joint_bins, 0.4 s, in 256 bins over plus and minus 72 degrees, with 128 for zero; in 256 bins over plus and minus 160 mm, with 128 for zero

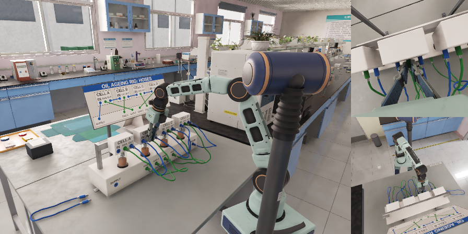R joints -17 22 18 83 -12 57 17, 554 290 224, 30 12 -94, 35 -94 -1, 12. Torso joints 272. Base. Camera -442 663 727, 83 -43 -34, -45 -89 2

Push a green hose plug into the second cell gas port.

128 129 128 127 128 128 127 45 128 128 128 128
